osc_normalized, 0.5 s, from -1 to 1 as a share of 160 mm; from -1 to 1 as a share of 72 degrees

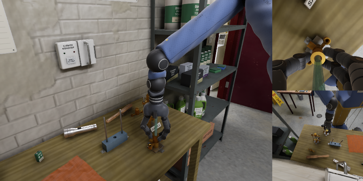R 490 -493 914, -1 0 -100, -95 -31 1, 22, tips 0 -25 177, 15 21 177, -15 19 178. Base. Camera 250 100 1415, 46 -80 -39, -87 -48 -3

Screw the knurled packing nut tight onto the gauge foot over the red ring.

[0.000, 0.001, -0.003, -0.009, 0.000, -0.723, 0.91, 0.000, 0.000, 0.000, 0.000, 0.000, 0.000, 0.000, 0.000, 0.000, 0.000, 0.000, 0.000]
